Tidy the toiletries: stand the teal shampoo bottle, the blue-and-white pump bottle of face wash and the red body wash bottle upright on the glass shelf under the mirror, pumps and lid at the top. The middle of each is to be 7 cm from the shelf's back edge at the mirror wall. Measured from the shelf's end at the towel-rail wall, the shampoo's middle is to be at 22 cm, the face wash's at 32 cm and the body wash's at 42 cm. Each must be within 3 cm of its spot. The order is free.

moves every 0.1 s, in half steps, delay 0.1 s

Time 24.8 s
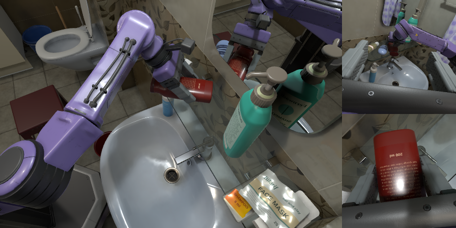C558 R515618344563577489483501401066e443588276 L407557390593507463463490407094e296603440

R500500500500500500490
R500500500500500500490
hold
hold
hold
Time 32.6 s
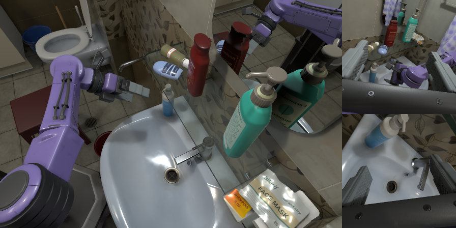C558 R475645358576563513561436453094e446596271 L407557390593507463464490407094e296603440

R523594549574568512500
R525586541572568510500
R527572535568564510500
R527556527560556509500
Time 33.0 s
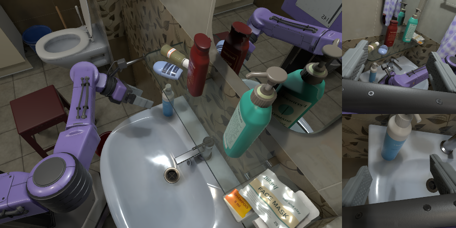C558 R478660366576564510538468413094e446611280 L407557390593507463464490407094e296603440

R524540519550546507500
R520526512536534503500e494544510
R514514506526522501500
R508506502
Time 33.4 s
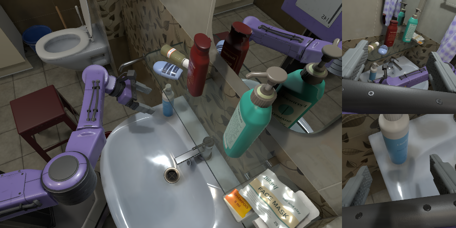C558 R482667369576565508514495401094e445619282 L407557390593507463464490407094e296603440

R504502500506506500500
R502500500502502500500
hold
hold
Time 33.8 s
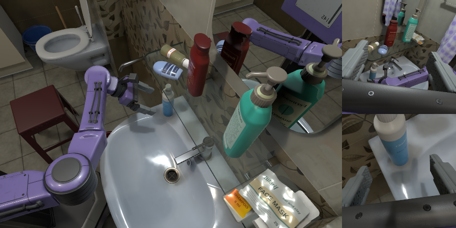C558 R483667370576564508510500401094e445620282 L407557390593507463463490407094e296603440

R512506502500500500478
R524512503
R546522507
R564530510
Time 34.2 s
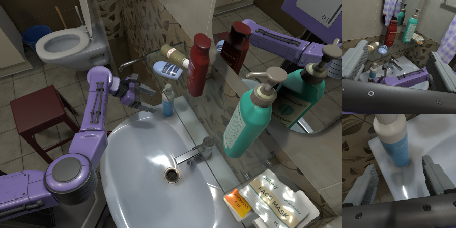C558 R486669370576564508510500401072e445621283 L407557390593507463464490407094e296603440

R572530510502500500500
R570526510
R564516508
R556512505
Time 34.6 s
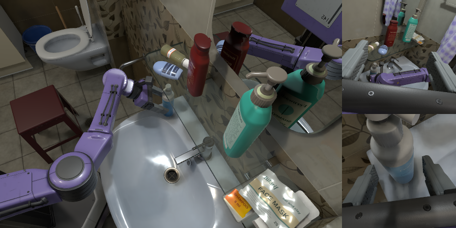C558 R498674372576565508510500400072e443625286 L407557390593507463464490407094e296603440

R544506505
R532504503
R518502502
hold
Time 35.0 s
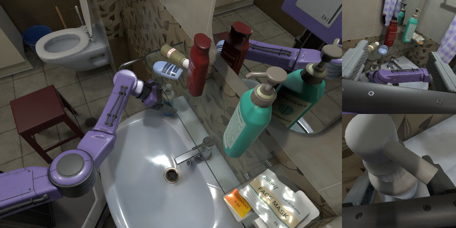C558 R504675372576564508510500401072e442626288 L407557390593507463464490407094e296603440

hold
R500500500
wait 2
R500500500500500500460
R500500500500500500460
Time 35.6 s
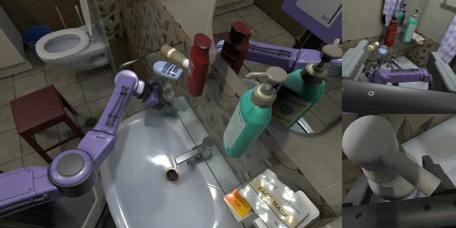C558 R504675372576564508510500401057e442626288 L407557390593507463463490407094e296603440

R500500500500500500460
R500500500500500500460
R500500500500500500490
R500500500500500500490
R500500500500500500490
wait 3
R496498498
R492496496
R482492490
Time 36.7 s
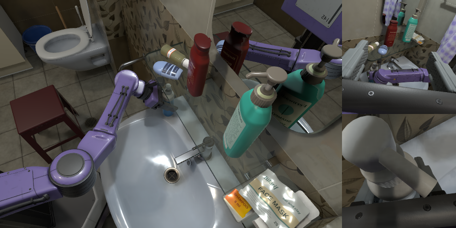C558 R504675372576564508510500401049e442626287 L407557390593507463463490407094e296603440

R472486485500504498500
R459476477502512494500
R447466469504520492500
R441454459506528488500
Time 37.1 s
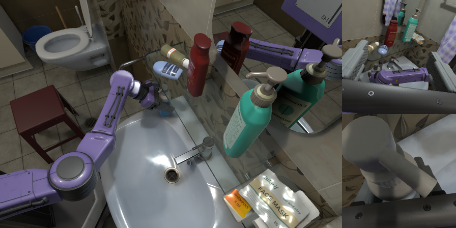C558 R499672370578563506507501400049e444623284 L408557390593507463463490407094e296603440

R441440451508532486500
R447422447508532486500
R455406441506530488500
R460390437504528490500e507426474
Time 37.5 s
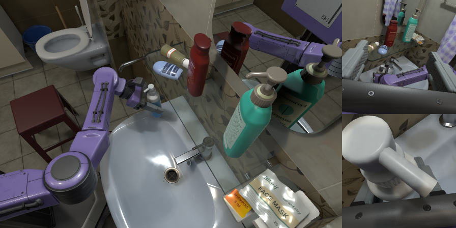C558 R489660361583556494489506401049e446614282 L407557390593507463463490407094e296603440

R464378433504524492500e505418466
R468370431504522492500e501412460
R470366431504518492500e495404458
R470366431502516494500
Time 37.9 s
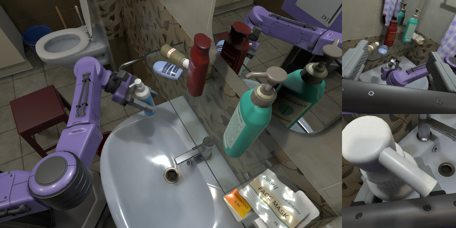C558 R484640350584552486478509403049e446601275 L407557390593507463463490407094e296603440

R470364433502516494500
R476368435502514496500
R490376438502510496500
R513388442502508498500
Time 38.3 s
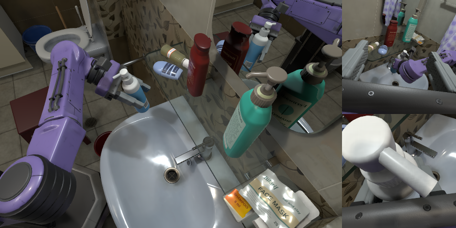C558 R480619340584550481472511405049e443586267 L407557390593507463463490407094e296603440

R539404447
R569420454500500500500
R597438462498496502500
R619450469498490502500
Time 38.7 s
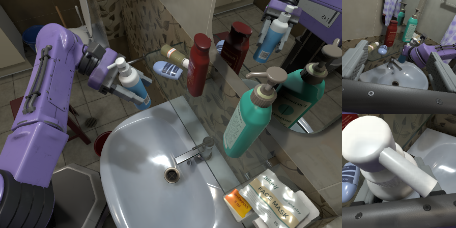C558 R487606333584550479470511405049e442583259 L407557390593507463463490407094e296603440

R631458473496486504500
R637464477496478508500
R638470479494472510500
R630480483494464514500
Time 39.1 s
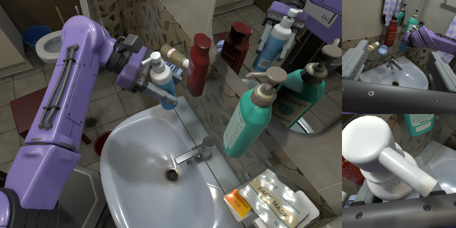C558 R508600328583553485478508403049e444588256 L407557390593507463464490407094e296603440

R618494491492456516500
R602506498492456516500
R582516504492460514500
R560518507494470510500
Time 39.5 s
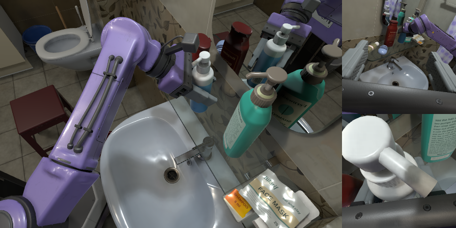C558 R527599327579561501499502400049e445593257 L407557390593507463464490407094e296603440

R538516507496480506500
R522512507
hold
hold
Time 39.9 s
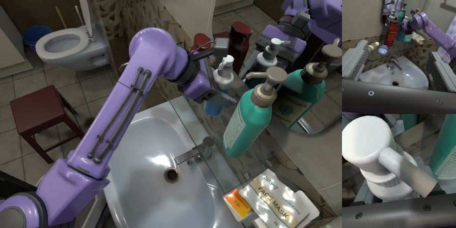C558 R534602328576564508510500401049e446595259 L408557390593507463464490407094e296603440

R500500500
hold
hold
R498508498500500502500
R498516498
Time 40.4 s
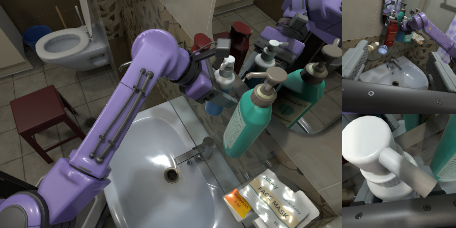C558 R534602328576564508511500401049e446595259 L407557390593507463463490407094e296603440

R498524498
R498526498
R498522498
R498516500
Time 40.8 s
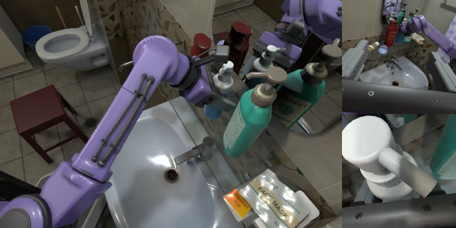C558 R534606328576565508511500401049e446597258 L408557390593507463463490407094e296603440

Re502514498
hold
hold
hold
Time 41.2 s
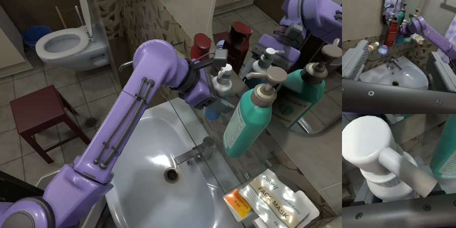C558 R534607328576564508511500401049e447598258 L407557390593507463463490407094e296603440

hold
R500502500500500500515
hold
hold
hold
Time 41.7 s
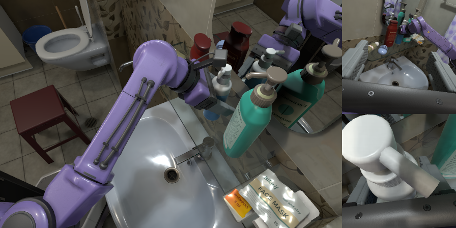C558 R534607328576564508511500401064e447598258 L407557390593507463463490407094e296603440

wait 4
R500498498
R494494498
R488488498
R474478497
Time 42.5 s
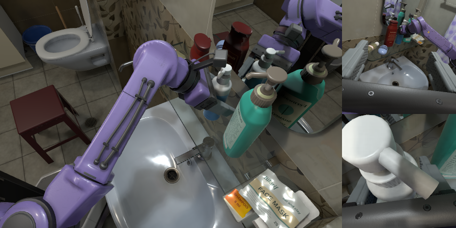C558 R533607328576564508511500401064e447598257 L407557390593507463463490407094e296603440

R464466495
R450454495
R440448495500502502500
R428446498500508502500
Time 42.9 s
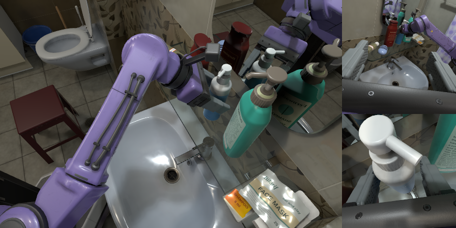C558 R526600327576564508510500401064e446595254 L407557390593507463463490407094e296603440

R416446502500514502500
R404448508500522500500
R394452513500528500500
R394456515500530500500
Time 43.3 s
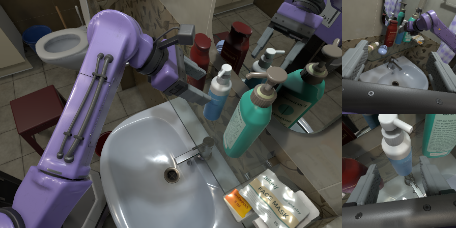C558 R514593327576564502502501400064e443587253 L407557390593507463463490407094e296603440

R402464512500530500500
R424472510500524502500
R448482507500518502500
R472490505
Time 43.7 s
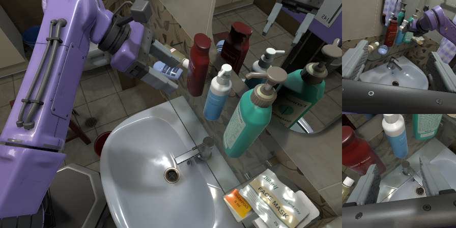C558 R498587329576564491487501401064e440578257 L407557390593507463463490407094e296603440

hold
R496498500
hold
hold
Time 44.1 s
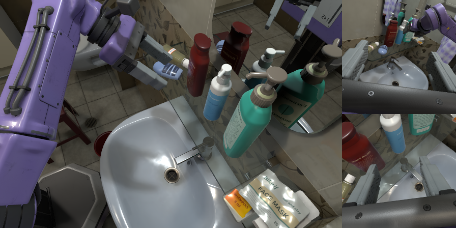C558 R496586330575565489484501401064e439577258 L407557390593507463463490407094e296603440

hold
hold
hold
hold
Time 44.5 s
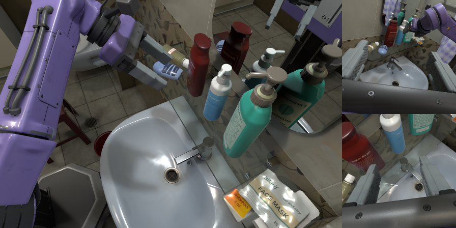C558 R496586330575565489484501401064e439577258 L407557390593507463463490407094e296603440

hold
hold
hold
hold
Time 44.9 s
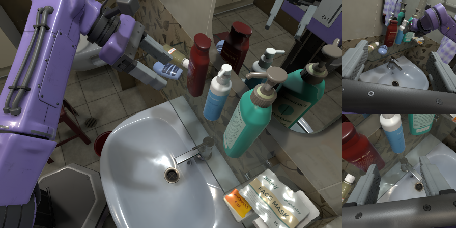C558 R496586330575565489484501401064e439577258 L407557390593507463463490407094e296603440

done
